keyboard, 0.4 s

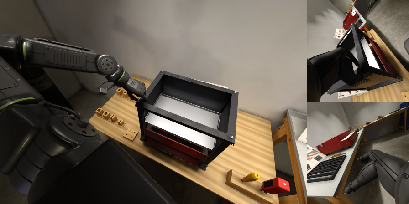R 595 619 -188, 56 43 71, 79 0 -62, 81, tips 13 -10 103, 18 85 105, 3 89 105, -11 90 102, -24 87 86. L -61 417 373, 7 98 16, -97 3 24, 1, tips 14 -29 90, 16 -47 91, 5 -38 55, -8 -36 49, -18 -34 44. Base. Head 41 49. Camera 857, 0 75 66, 100 0 0

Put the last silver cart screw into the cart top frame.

L> f5 x1
